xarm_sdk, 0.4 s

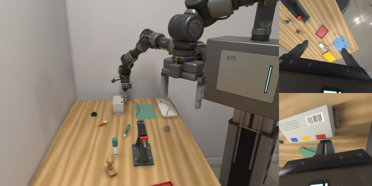R 49 -797 54, 16 18 -97, -63 -74 -24, 7. L 451 -74 386, 0 0 -100, 0 100 0, 110. Base. Camera 964 261 635, -66 -66 -36, -71 71 0
right.set_servo_cartesian([49.1, -796.7, 53.5, -166.0, -0.3, -40.3])
right.set_gripper_position(56)
left.set_servo_cartesian([451.1, -74.5, 386.2, 180.0, -0.1, -180.0])
left.set_gripper_position(850)
base.move(0.0, 0.0, 0.0)

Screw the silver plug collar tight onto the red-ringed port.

right.set_servo_cartesian([49.6, -796.2, 52.3, -175.4, 0.0, -40.2])
right.set_gripper_position(149)
left.set_servo_cartesian([451.2, -73.3, 386.6, 180.0, -0.1, -180.0])
base.move(0.0, -0.2, 0.0)
